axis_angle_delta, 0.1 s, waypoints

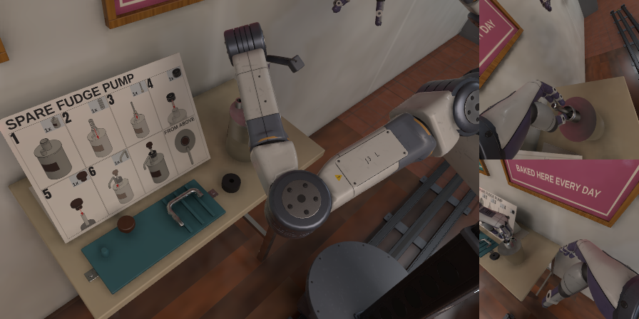R 476 149 356, -33 32 -89, 80 60 -8, 96, tips 15 -12 123, 21 106 124, 4 106 125, -13 107 122, -28 104 102. L 385 449 220, 2 -5 -100, -80 60 -4, 14, tips 14 -33 124, 24 -64 125, 6 -60 125, -10 -42 57, -22 -41 52. Base. Camera -247 801 796, 57 -31 -76, -34 -93 13

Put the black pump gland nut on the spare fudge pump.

right position: 0.0 0.0 -0.1; rotation: 0.19 -0.24 -0.95 0.4
left position: 0.0 0.0 0.1; gripper: 1.9; thumb: 0.0 0.3 0.0; index: 0.0 -0.1 0.0; middle: 0.1 -0.3 0.0; ring: 0.0 0.2 0.5; little: 0.1 0.2 0.4
base: 0.0 0.0 0.0
